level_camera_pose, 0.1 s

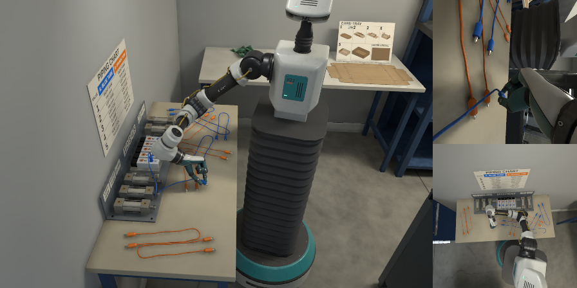R -41 964 990, 44 77 -47, 73 0 68, 2, tips 16 35 124, 16 59 126, 6 45 63, -10 42 56, -22 41 51. Base. Camera 1864, 1 61 79, 100 -2 0
R490741497544577453573500568002t500500500i500500500m500500500r500500500l500500500 B500500500

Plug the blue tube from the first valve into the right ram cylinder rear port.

R491739486534579449583500556000t501511497i502487496r499501499l500501499
